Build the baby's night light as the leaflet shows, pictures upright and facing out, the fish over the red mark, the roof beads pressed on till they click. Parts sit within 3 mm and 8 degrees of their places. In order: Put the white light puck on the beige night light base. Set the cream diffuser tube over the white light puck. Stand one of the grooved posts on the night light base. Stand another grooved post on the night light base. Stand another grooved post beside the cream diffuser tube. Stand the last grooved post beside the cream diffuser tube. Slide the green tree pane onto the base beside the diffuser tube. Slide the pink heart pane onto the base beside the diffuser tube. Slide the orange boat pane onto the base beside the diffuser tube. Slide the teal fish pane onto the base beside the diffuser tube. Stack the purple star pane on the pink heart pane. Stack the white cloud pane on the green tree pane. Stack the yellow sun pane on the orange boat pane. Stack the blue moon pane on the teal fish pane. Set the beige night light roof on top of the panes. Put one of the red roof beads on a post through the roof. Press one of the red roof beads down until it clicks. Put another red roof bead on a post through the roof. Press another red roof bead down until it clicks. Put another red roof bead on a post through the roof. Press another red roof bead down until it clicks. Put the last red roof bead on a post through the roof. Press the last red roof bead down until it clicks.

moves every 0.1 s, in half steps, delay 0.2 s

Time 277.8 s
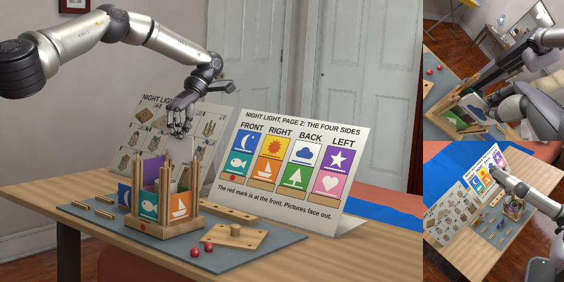C511 R484571622497600497426496433000t513532605i520544606m506545605r492535548e441504605

hold
hold
R498514498
R498532498502500500500
R498550498t503509497
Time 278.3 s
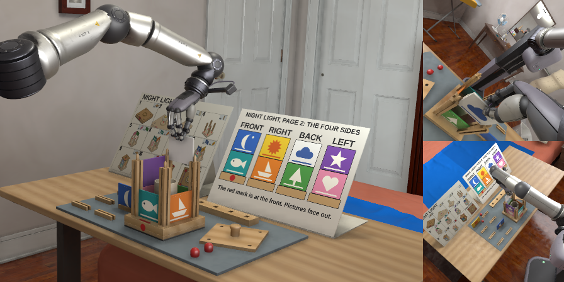C511 R484572622497600498426496433000t513532605i520544606m506545605r492535548e442504605

R498558498
R498554498
R496548497
R496536499
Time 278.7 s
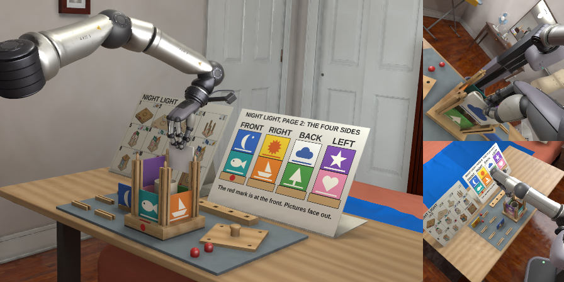C511 R484580622497600498426496433000t513532605i520544606m506545605r492535548e443509606

R498526500
R498514500
hold
hold
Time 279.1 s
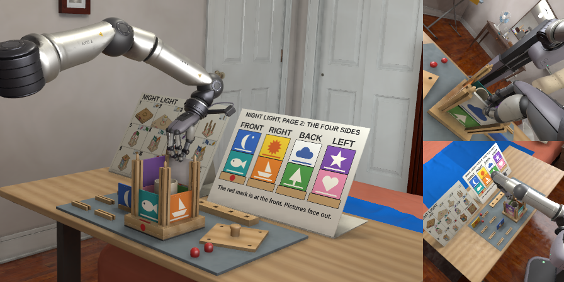C511 R484585622497600498426497433000t513532605i520544606m506545605r492535548e444512607

hold
hold
R498496498t501505499i499498500m499498499
R498494498t500501500i500499500m500499500
